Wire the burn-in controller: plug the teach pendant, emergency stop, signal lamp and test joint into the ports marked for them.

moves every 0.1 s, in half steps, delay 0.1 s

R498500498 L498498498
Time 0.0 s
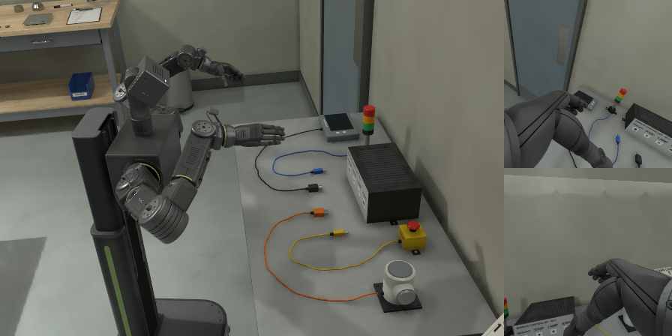C532 R498703618558554561581460458081t513490603i518589604m503590605r489590602l476588586e432710532 L470720754559556442435491425081t513510603i518411604m503411605r489410602l476412586e365735764

hold
Li501500500r500509501l500502501
Lm501500500r500536496l502520506
Li502500500m502500500r502554473l505545497
Lr502544457l506552473
Lr502521462l503533461
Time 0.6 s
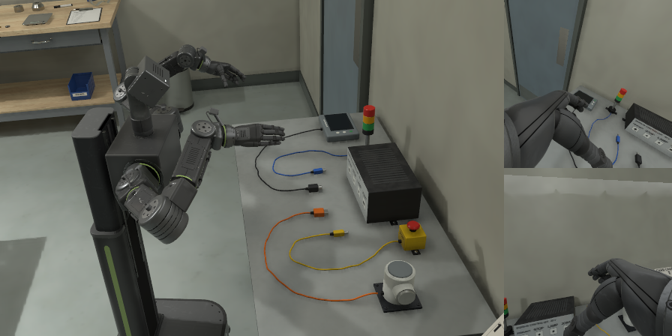C532 R498703618558554561581460458081t513490603i518589604m503590605r489590602l476588586e432710532 L470720754559556442435491425081t513510603i520411604m505411605r491463578l481457583e365735764

Ll502511470
Ll500500486
Lr500500496l501500495
R498496500 L498498500r500500498l501500498
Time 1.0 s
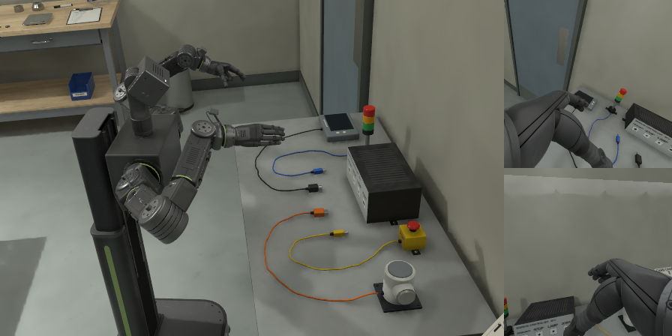C532 R498703618558554561581460458081t513490603i518589604m503590605r489590602l476588586e432710532 L470720754559556442435491425081t513511603i520411604m505411605r491467558l482468552e365735764

R498488500e500490500 L498490500r500500498l500500499e500490500
R498478498e500480500 L500478498l500499499e500480500
R500466498e500466500 L500466498e500466500
R500456498e500456500 L498456498r500499499e500456500
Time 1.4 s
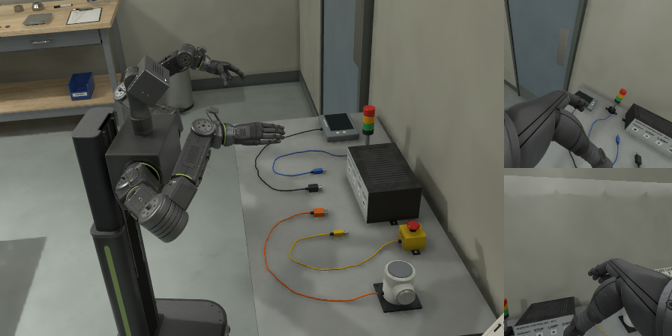C532 R498701618558554561581460458081t513490603i518589604m503590605r489590602l476588586e432707532 L470718754559556442435491425081t513511603i520411604m505411605r491467557l482467550e365732765

R498446498e500450500 L498446498e500450500
R498436498e500444502 L498436498e505444503
R498436498e500444502 L498436498e505442503
R498444498e500446500 L498444500e500448500
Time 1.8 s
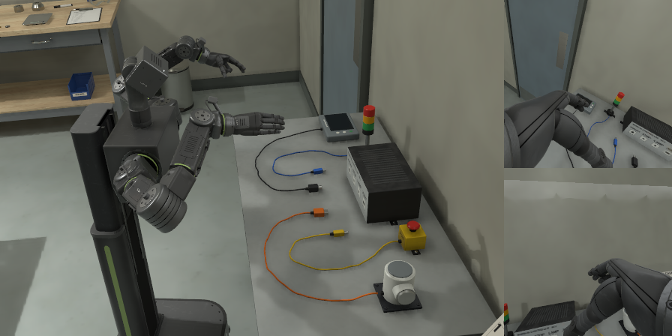C532 R498690618558554561581460458081t513490603i518589604m503590605r489590602l476588586e432698532 L470707754559556442435491425081t513511603i520411604m505411605r492466556l482467550e365723765

R498448500e500448500 L498446500e500448500
R498452498e500450500 L498450498e500450500
R498448498e500448500 L498446498e500448500
R498446498e500448500 L500446498e500446500
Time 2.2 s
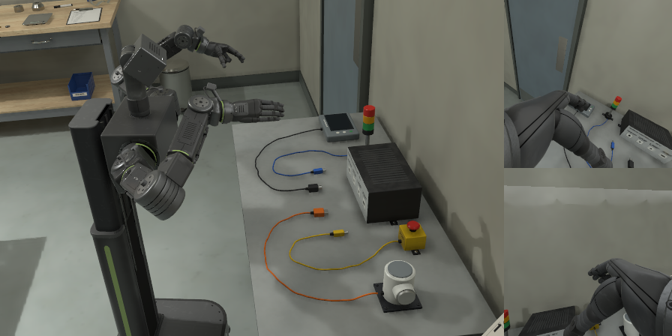C532 R498681618558554561581460458081t513490603i518589604m503590605r489590602l476588586e432689532 L470698754559556442435491425081t513511603i520411604m505411605r492466556l482467550e365714765

R498448498e500448500 L498448498e500448500
R498448500e500448500 L498448498e500448500
R498450500e500450500 L498448498e500450500
R498452498e500452500 L498452498e500452500
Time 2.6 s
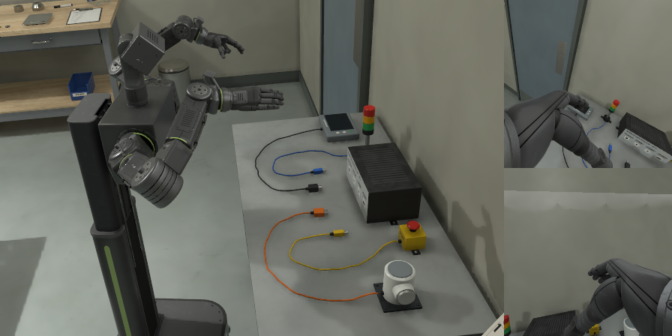C532 R498672618558554561581460458081t513490603i518589604m503590605r489590602l476588586e432680532 L470689754559556442435491425081t513511603i520411604m505411605r492466556l482467550e365705765

R498452498e500452500 L498452498e500452500
R498452498e500452500 L498452498e500452500
R498450498e500452500 L498448500e500450500
R498450498e500452500 L498450500e500452500
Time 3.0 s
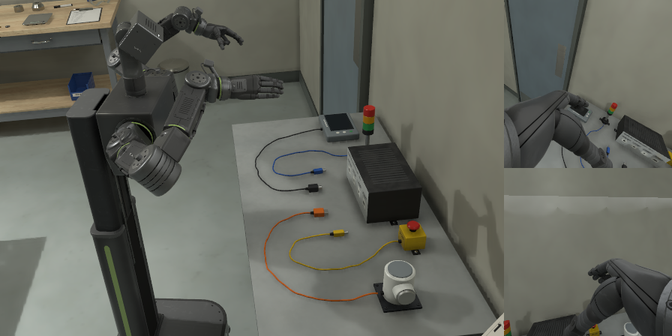C532 R498665618558554561581460458081t513490603i518589604m503590605r489590602l476588586e432672532 L470682754559556442435491425081t513511603i520411604m505411605r492466556l482467550e365697765

R498450498e500452500 L500450498e500452500
R498452498e500452500 L500452498e500452500
R498452498e500452500 L498452498e500452500
R498452498e500450500 L498450498e500452500
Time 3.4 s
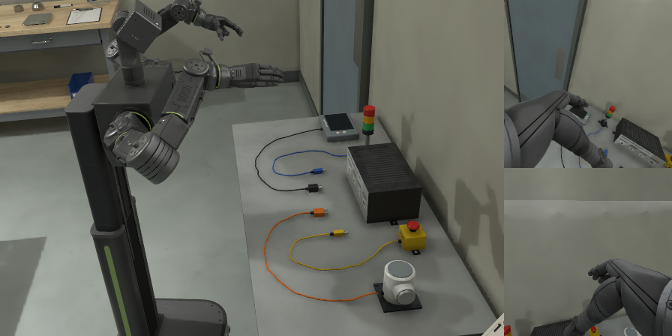C532 R498655618558554561581460458081t513490603i518589604m503590605r489590602l476588586e432663532 L470673754559556442435491425081t513511603i520411604m505411605r492466556l482467550e365688765

R498448498e500448500 L498448498e500448500
R498446498e500448500 L498446498e500448500
R498448498e500450500 L498450498e500448498
R498456498e500452500 L498456498e498454498
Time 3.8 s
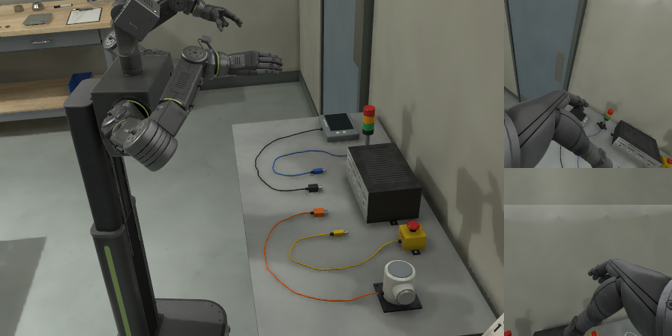C532 R498647618558554561581460458081t513490603i518589604m503590605r489590602l476588586e432654532 L470665754559556442435491425081t513511603i520411604m505411605r492466556l482467550e365680765

R498466498e500458498 L498466498e495460497
R500478498e500472498 L498478498e495472497
hold
R498496498
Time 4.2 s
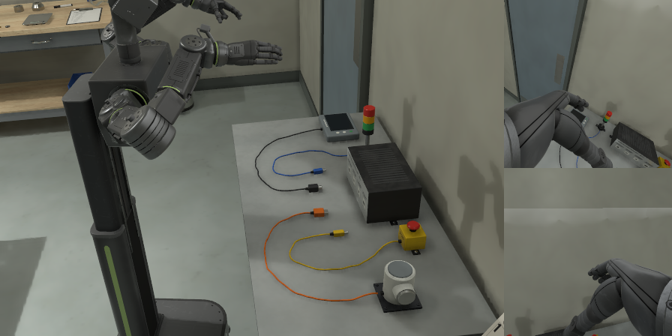C532 R498642618558554561581460458081t513490603i518589604m503590605r489590602l476588586e432649532 L470659754559556442435491425081t513511603i520411604m505411605r492466556l482467550e364674764

hold
hold
hold
B501499498
B505495491
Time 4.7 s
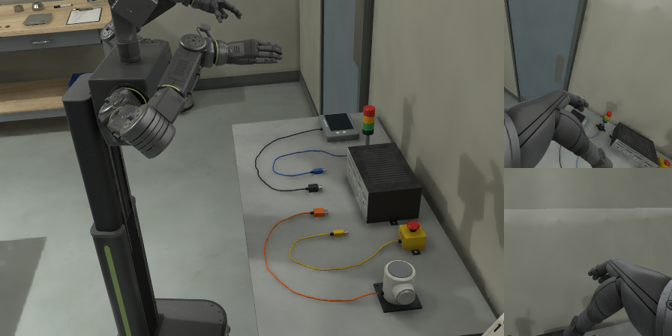C532 R498642618558554561581460457081t513490603i518589604m503590605r489590602l476588586e432649531 L470659754559556442435491425081t513511603i520411604m505411605r492466556l482467550e365674764

B511488480
L503496493 B517480467
B523473455
B529467445
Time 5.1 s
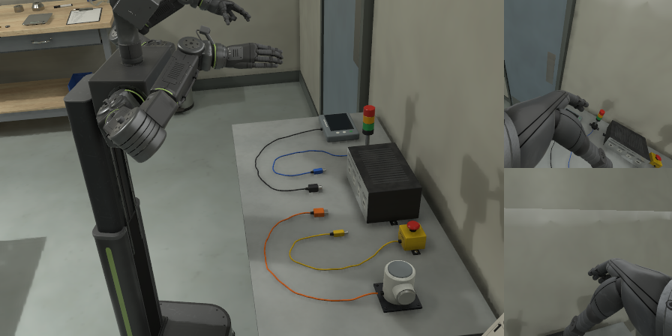C532 R500641598564554554576460449081t513490603i518589604m503590605r489590602l476588586e426649520 L486659736553556436427491432081t513511603i520411604m505411605r492466556l482467550e380674758

B533461436
B536456428
B538453423
B540451420
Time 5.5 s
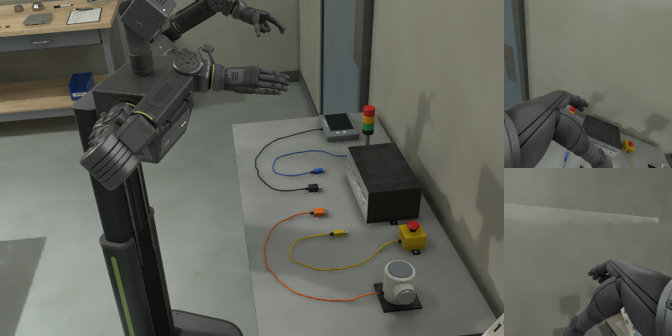C532 R500642555574554540564460435081t513490603i518589604m503590605r489590602l476588586e412649496 L515659693538556426415491449081t513511603i520411604m505411605r492466556l482467550e413674738

B540450419
B540450419
B539452422
B537455427
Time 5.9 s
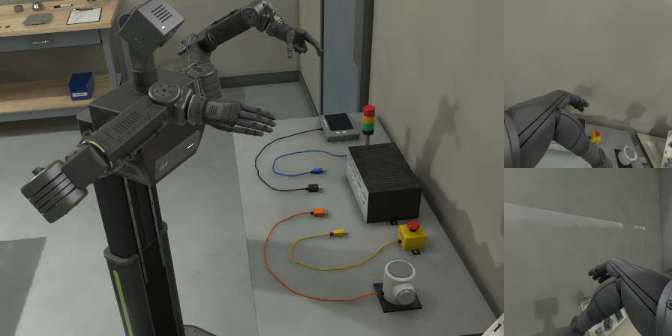C532 R490642514581554524550460423081t513490603i518589604m503590605r489590602l476588586e389649472 L533659646523556420406491467081t513511603i520411604m505411605r492466556l482467550e446674708

B533459433
B529465442
B525472452
B519479464
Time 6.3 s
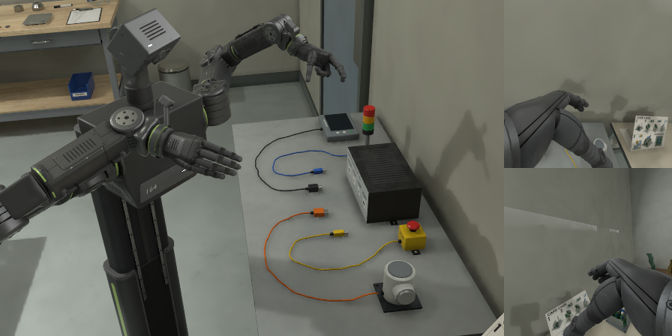C532 R473642480584554509535460415081t513490603i518589604m503590605r489590602l476588586e369649458 L540659602508556418402491484081t513511603i520411604m505411605r492466556l482467550e465674681

B513485476
R504498509 B506493488
hold
hold
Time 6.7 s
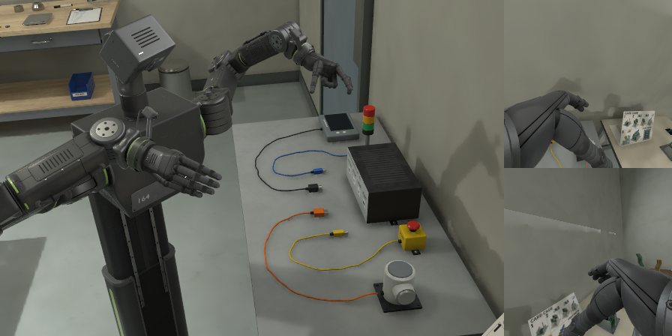C532 R470642475584554507532460414081t513490603i518589604m503590605r489590602l476588586e363649455 L540659595505556417401491488081t513511603i520411604m505411605r492466556l482467550e469674673

hold
hold
hold
hold
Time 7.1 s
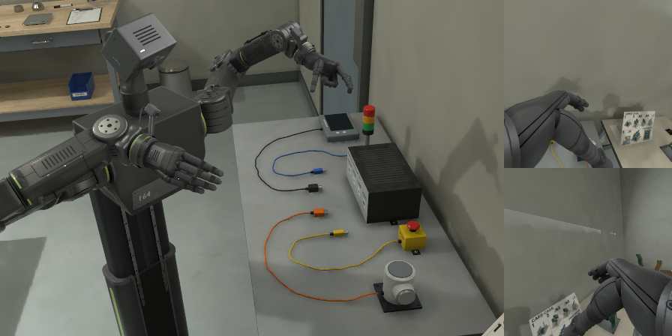C532 R471642476584554506532460414081t513490603i518589604m503590605r489590602l476588586e364649455 L541659596505556417401491488081t513511603i520411604m505411605r492466556l482467550e469674673

hold
hold
hold
L507502513502494502500t500496501i500507501m500504500
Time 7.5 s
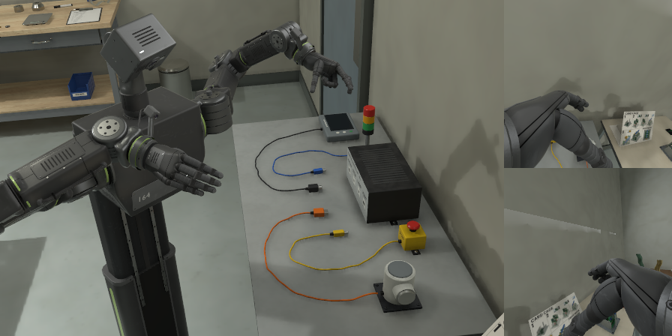C532 R471642475584554506532460414081t513490603i518589604m503590605r489590602l476588586e364649455 L541659595505556417401491488081t513511603i520411604m505411605r492466556l482467550e469674673

L519504520505486503500t500490501i500513501m500510500
L534510531508474507500t500489501i500514501m500512500
L544516540510466510500t500487500i500511500m500512500
L549526545513460512500t500488500i500511500m500512500
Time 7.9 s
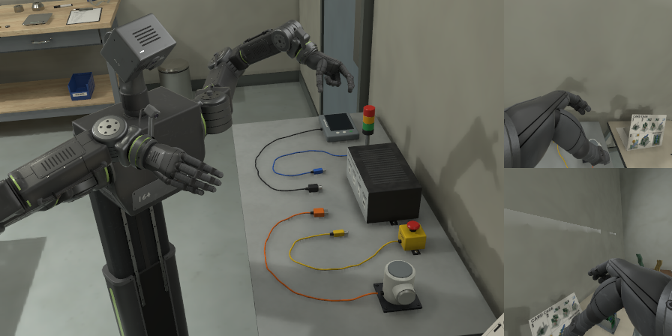C532 R471642475584554506532460414081t513490603i518589604m503590605r489590602l476588586e364649455 L546661600513559421404488475062t513499605i520426606m505423605r492466556l482467550e469670673

L546534543513456512500t500488500i500510500m500512500
L546542541515454511500t500494500i500504500m500507500
L544550541515454511500t500495500i500503500m500505500e511458494
L545566545515456511500t500497500i500502500m500503500e513468495
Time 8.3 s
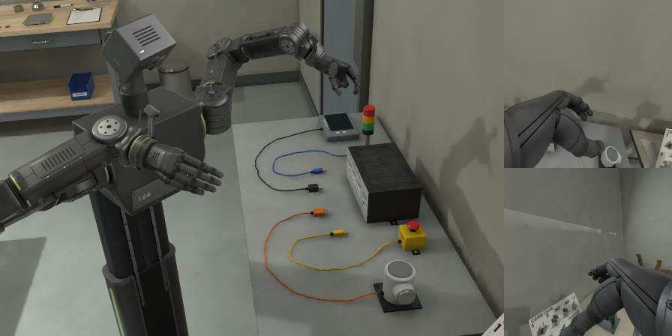C532 R471642475584554506532460414081t513490603i518589604m503590605r489590602l476588586e364649455 L555668608528567431415485450042t513488605i520434606m505434605r492466556l482467550e469662673

L544580550513456512500
L540598553513456512500t501485497i499509498m500508498r500500498l500500499
L533608556512458510500t500497500i500502500m500502500r500500499l500501500
L523618556512462510500t500501500i500498500m500499500
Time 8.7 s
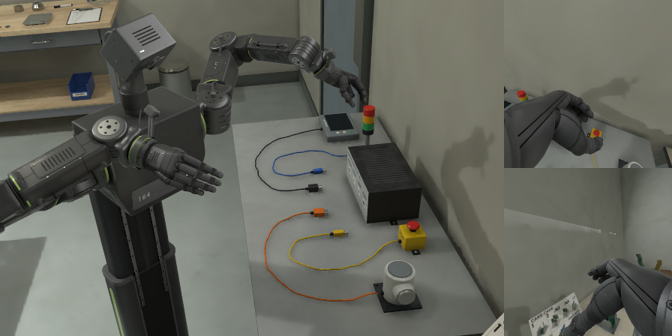C532 R471642475584554506532460414081t513490603i518589604m503590605r489590602l476588586e364649455 L564686618540575446433484428027t513480604i519440605m505439605r492466555l482467550e471658672

L513620557512466508500r500500501l500500501
L500624555512468508500
L490624556512470508500e511516502
L479624554510472508500
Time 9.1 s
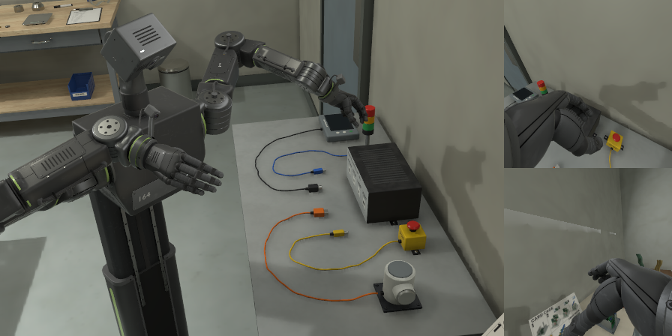C532 R471642475584554506532460414081t513490603i518589604m503590605r489590602l476588586e364649455 L565705627545579458446486417036t513484604i520436605m505436605r492466556l482467550e473659672

L469622554508472508500
L459618554508472508500
L449614556510474508500
L445610559510474508500
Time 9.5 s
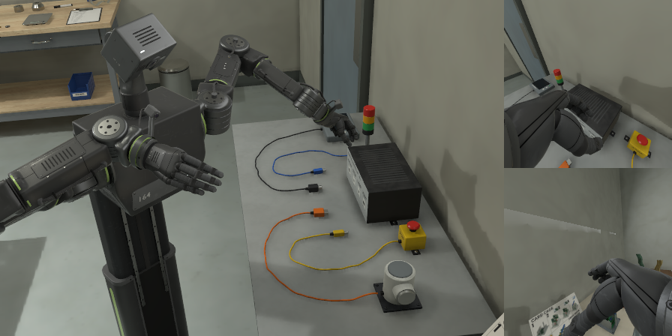C532 R471642475584554506532460414081t513490603i518589604m503590605r489590602l476588586e364649455 L560726637547583469461488409036t513484604i520436605m505436605r492466556l482467550e474662672

L446608563508476507500
L456606569508476507500
L462604576508478507500
L467602581508478508500
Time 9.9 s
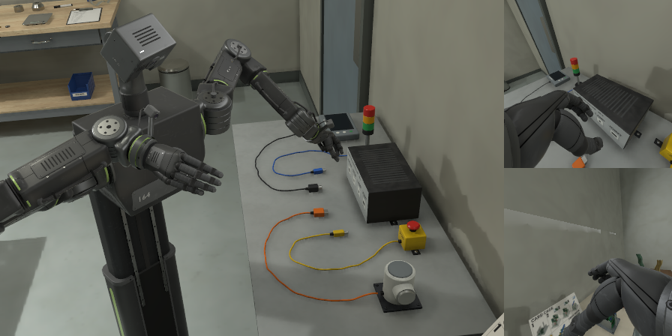C532 R471642475584554506532460414081t513490603i518589604m503590605r489590602l476588586e364649455 L551748650548586481476491403036t513485604i520436605m505436605r492466556l482467550e474667673

L465602583508478507500
Re500500500 L459598585508478507500e502540502
L452594586508480507500e482554502
L445588586506480507500e466564501
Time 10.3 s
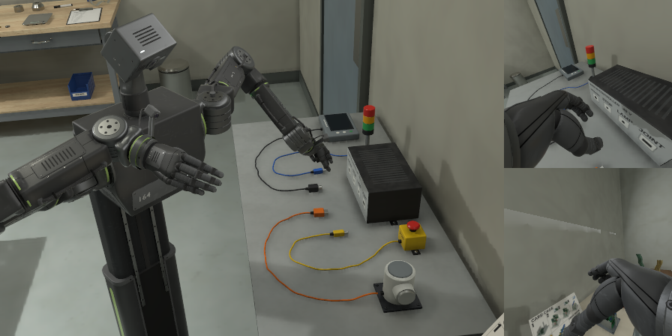C532 R471642475584554507532460414081t513490603i518589604m503590605r489590602l476588586e364649455 L545765666546588490489495401036t513484604i520436605m505436605r492466556l482467550e474674673

L437586586506480507500e461560500
L430580583506480507500e461554498
L428572581507480505500e443564494
L434560572505482505500e426568490
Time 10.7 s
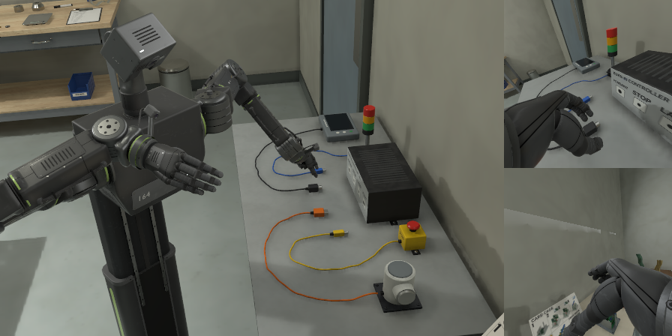C532 R471642476584554506532460414081t513490603i518589604m503590605r489590602l476588586e364649455 L534779681544590499501498400036t513484604i520436605m505436605r492466556l482467550e467684673

L441550558505486505500e429568485
L457536538503490503500e452550486
L472520523e471530490
L488508511e487514495
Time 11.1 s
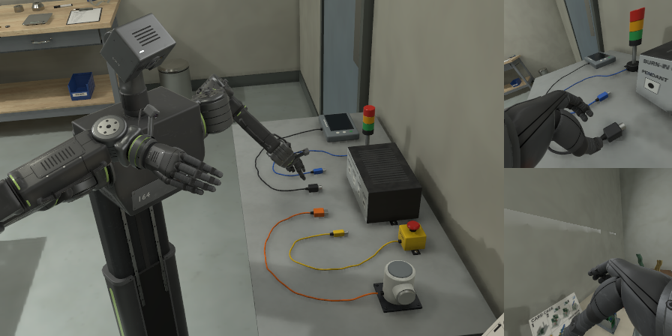C532 R470642476584554506532460414081t513490603i518589604m503590605r489590602l476588586e364649455 L527785688543590502506500400036t513484604i520436605m505436605r492466556l482467550e457694671

hold
hold
hold
hold
hold
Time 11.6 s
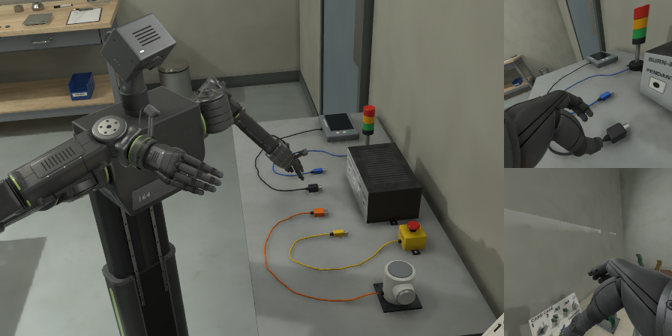C532 R470642476584554506532460414081t513490603i518589604m503590605r489590602l476588586e364649455 L526785688543590502506500400036t513484604i520436605m505436605r492466556l482467550e456694670

hold
L498498500
hold
L496498501
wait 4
R498510500e500512500 L500510500e502510502
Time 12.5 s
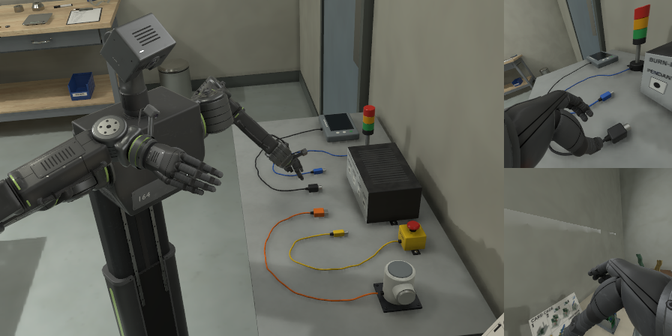C532 R470642476584554506532460414081t513490603i518589604m503590605r489590602l476588586e364649455 L526785688543590502506500400036t513484604i520436605m505436605r492466556l482467550e456694670

R498526500e500526500 L500524498e502526502
R498540498e500542500 L500538498e502540500
R500540498e500542500 L500540498e500542500
R500530498e500532500 L498530500e500532500
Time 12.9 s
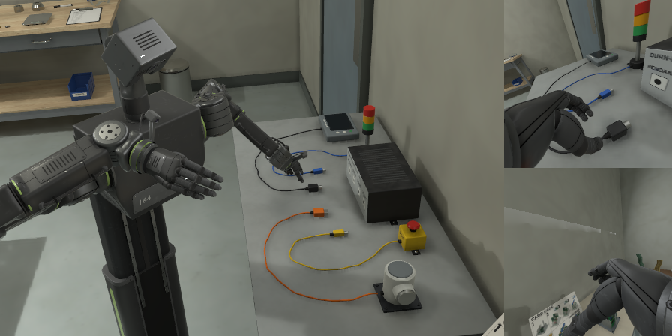C532 R470647476584554506532460414081t513490603i518589604m503590605r489590602l476588586e364654455 L526791688543590502506500400036t513484604i520436605m505436605r492466556l482467550e456699670

hold
R498504500
hold
hold
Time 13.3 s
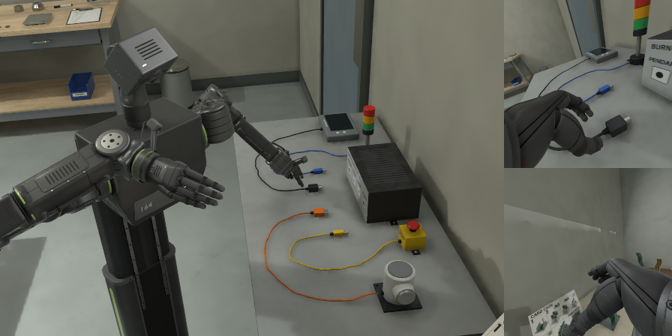C532 R471649476584554506532460414081t513490603i518589604m503590605r489590602l476588586e364656455 L526793688543590502506500400036t513484604i520436605m505436605r492466556l482467550e456701671

hold
L513504501500498502500
L525510503501498504500e526518496
L542520503499496506500e535534490
L548526504500496508500e535548484
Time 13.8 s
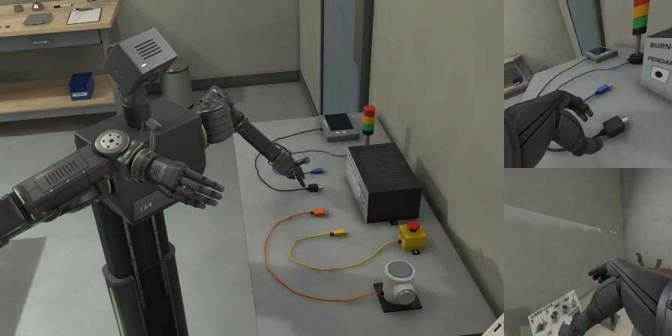C532 R470649476584554506532460414081t513490603i518589604m503590605r489590602l476588586e364656455 L531795689540592503508500400036t513485604i520436605m505436605r492466556l482467550e459704670

L544532503e528556479
L533532501e516554478
L518526500e506544480
L508518500e501530485
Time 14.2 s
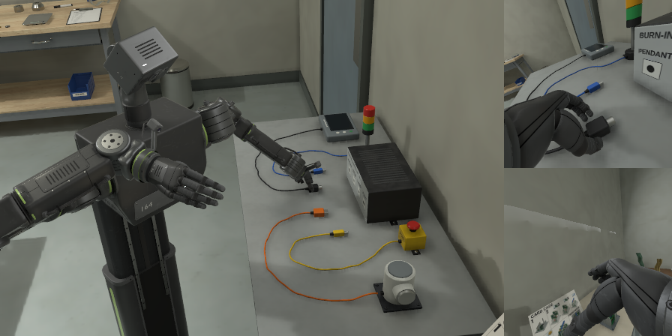C532 R471649476584554506532460414081t513490603i518589604m503590605r489590602l476588586e364656455 L536800689538592503509500400036t513484604i520436605m505436605r492466556l482467550e463713666

Le498516492
hold
hold
L500498500t500497500i500503500m500502500
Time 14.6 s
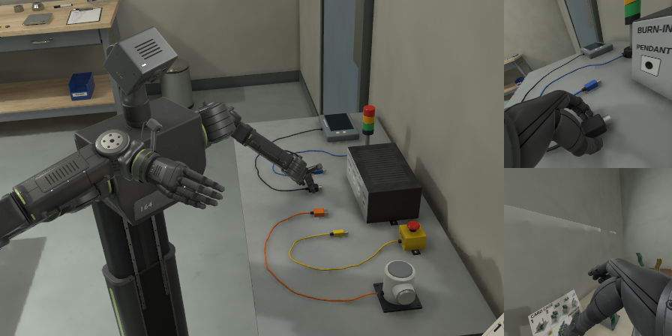C532 R471649476584554506532460414081t513490603i518589604m503590605r489590602l476588586e364656455 L537801689538592503509500400036t513484604i520436605m505436605r492466556l482467550e463715665

Lt500495500i500508500m500508500
Li500505500m500510500
Lt500496500i500505500m500505500
Lt500497500i500504500m500503500
Lt500497500m500502500
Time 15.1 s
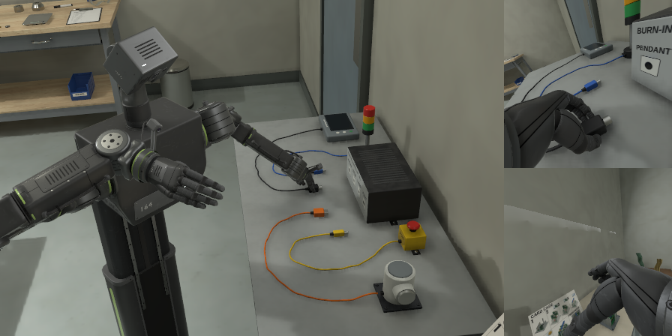C532 R471649476584554506532460414081t513490603i518589604m503590605r489590602l476588586e364656455 L537801689538592503509500400023t513479604i520444605m505444605r492466556l482467550e463715665

Lt500493499i500503499m500504499r500500499
Lt502478493i499510497m500511496r500500498l501500498
Lt504466484i498516493m499517491r500500497
hold
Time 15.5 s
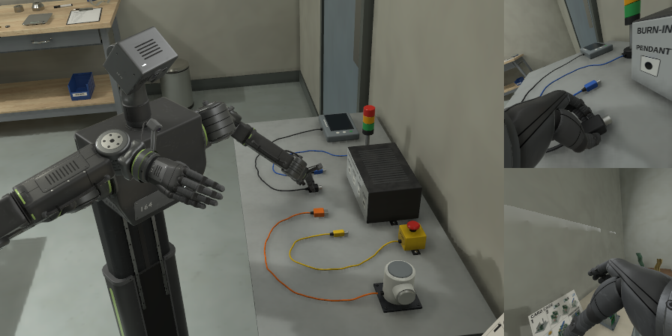C532 R471649476584554506532460414081t513490603i518589604m503590605r489590602l476588586e364656455 L537801689538592503509500400018t513476604i520445605m505446605r492466553l482467549e463715665

Lt503469486i498517494m499518492r500500498l501500498
Lt503471488i498516495m500517493r500500498
Lt502473488i498515495m499516493r500500498l500500498
Lt502477491i498512496m498513494r500500498l500500498
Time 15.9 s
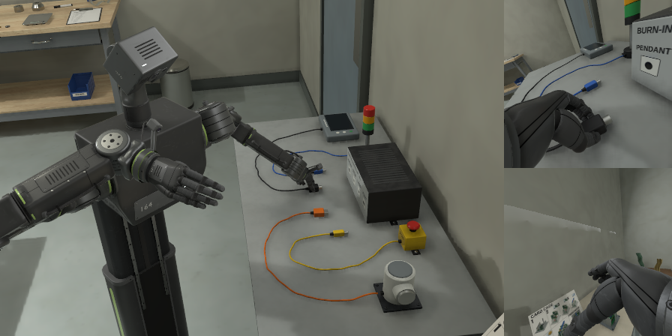C532 R471649476584554506532460414081t513490603i518589604m503590605r489590602l476588586e364656455 L537801689538592503509500400018t513477604i520446605m506446605r492467552l483467547e463715665

L498496500t501484495i499508498m499509496r500500498
L502482502t501489497i499505499m501507498r500500498l500500498
L510464508t500491498i500504499m500506498r500500498
L529444520t500492498m500505498r500499498l500499498
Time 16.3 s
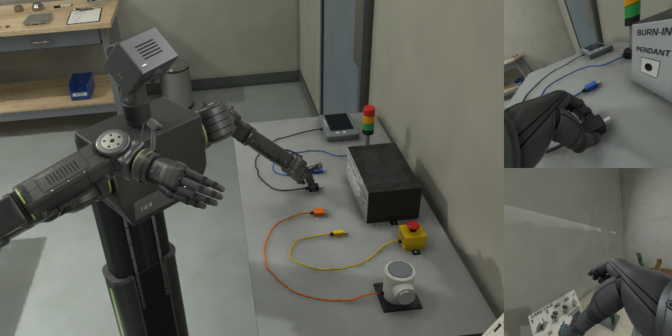C532 R471649476584554506532460414081t513490603i518589604m503590605r489590602l476588586e364656455 L537799689538592504509500400020t513478604i520445605m506446606r492467549l482467545e463713666

L551434534
L577448542500500502500t501488497i499505499m500507498
L594474545t501484496i499506498m499508497r500499499l500499499
L594496535t501482495i499507498m499509497
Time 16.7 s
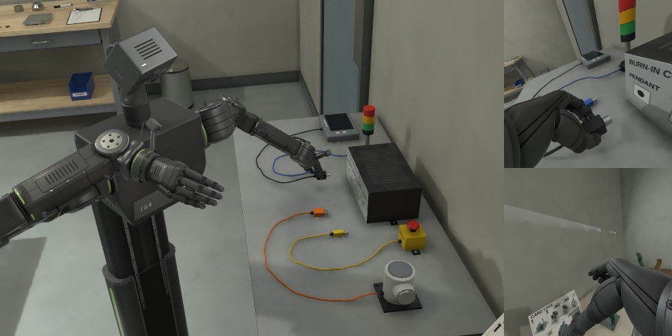C532 R470649476584554506532460414081t513490603i518589604m503590605r489590602l476588586e364656455 L549790696537593503509500400020t513478604i520446605m506446606r492466548l482466543e471709667

L581502523m499509496
L554500511t501484495r499499500
L530498506t501485496
L511496502
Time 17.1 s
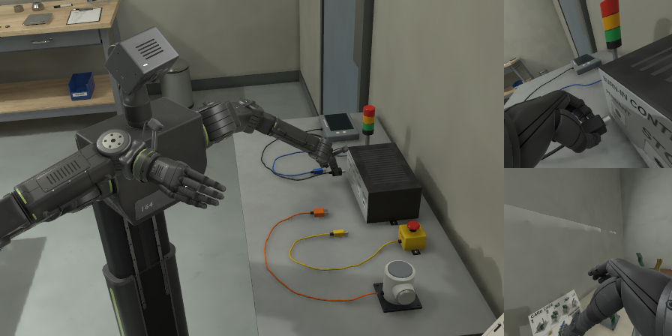C532 R471649476584554506532460414081t513490603i518589604m503590605r489590602l476588586e364656455 L561791699537593503509500400019t513478604i520446605m505446605r491465547l482465543e482711664

hold
hold
Lt501486496i499506498m500508497r500499499
hold
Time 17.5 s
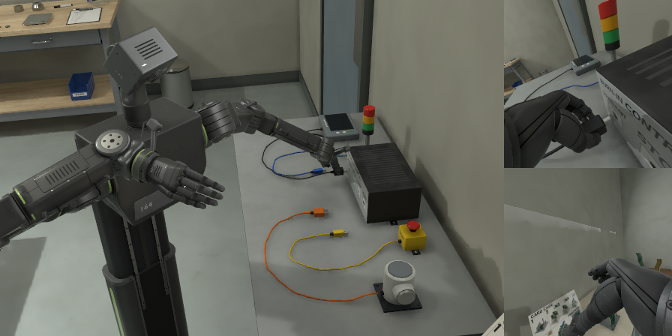C532 R471649476584554506532460414081t513490603i518589604m503590605r489590602l476588586e364656455 L561790699537593504509500400019t513478604i520446605m505446605r491464547l482465543e483711664

hold
L502498502500500502500e499508494
L507496503498502502500t502485496e503514493
L509496502e504516491
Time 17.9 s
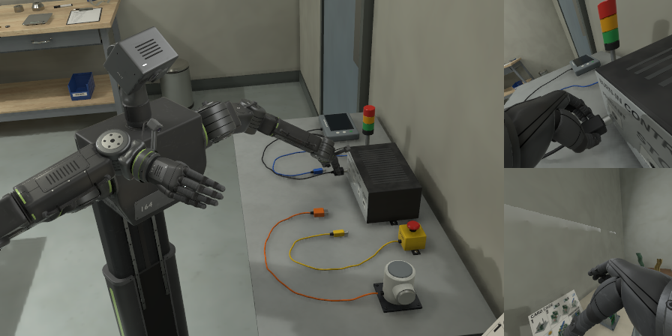C532 R471649476584554506532460414081t513490603i518589604m503590605r489590602l476588586e364656455 L562790699536593503508500400019t513478604i520446605m506446605r491464547l482465543e483712663

L509498502e504514491
L509498502e507510492
L508498500e509508494
L508498500e509508494
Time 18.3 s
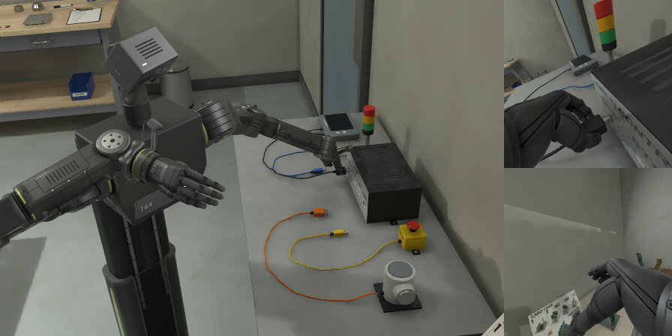C532 R471649476584554506532460414081t513490603i518589604m503590605r489590602l476588586e364656455 L564790700536593503508500400019t514478604i520446605m506446605r491464547l482465543e484714662

L508498498e507512492
L506498499
hold
hold
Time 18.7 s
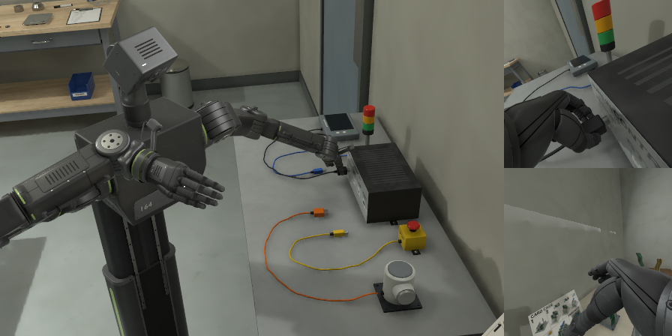C532 R470649476584554506532460414081t513490603i518589604m503590605r489590602l476588586e364656455 L564790699536593503508500400019t513478604i520446605m506446605r491464547l482465543e484716661

hold
L504498499t503474491i498511497m499513494r500500501l500500501
L508498498500498500500t505463481i498518493m499519490e505512493
L514496497t505462480m499520489e510516488
L518498496500496500500t506462480i497519492m500521489e513520483
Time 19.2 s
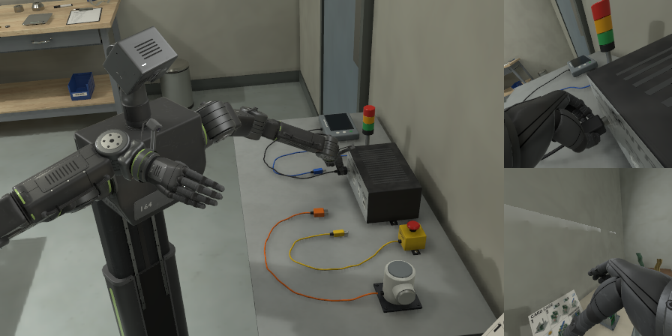C532 R470649476584554506532460414081t513490603i518589604m503590605r489590602l476588586e364656455 L565790699536593503509500400018t512477604i521446605m502446605r491464548l481465543e485717660

L519498494500496500500r500500499l500500499e517518482
L519500494502494500500i497520492e517518482
L519498494e517516484
L521500495500496498500t507465482i501519493m501520490e517514484
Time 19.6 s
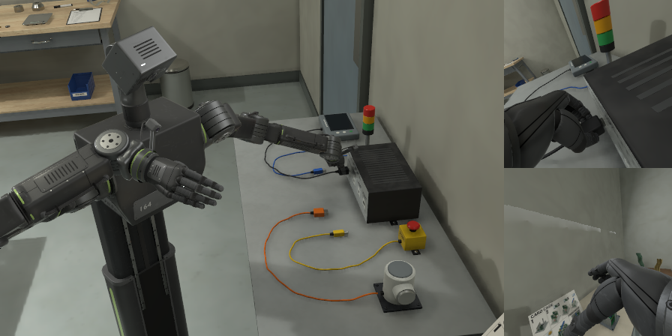C532 R470649476584554506532460414081t513490603i518589604m503590605r489590602l476588586e364656455 L567790699535593505512501401018t510476604i517446605m503446605r491464547l481465542e487720658

L521500495500498498500t508466483e517510486
L523500495500498498500t508467484i500518493e518506488
Lt508468485m502520490
Lt508469486i499517494m502519490
